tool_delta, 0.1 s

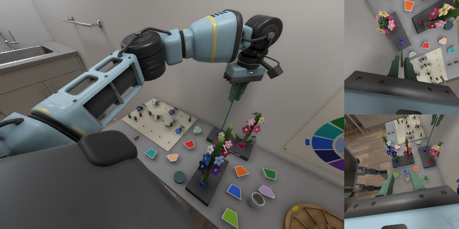R 306 193 100, -54 73 41, 61 0 79, 42. L 231 277 401, 0 100 0, -98 0 -21, 14. Base. Head 44 42. Camera 522, 0 67 74, 100 0 0

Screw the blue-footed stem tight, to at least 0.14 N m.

R500500500500500500500 L500500500500500500486 B500500500
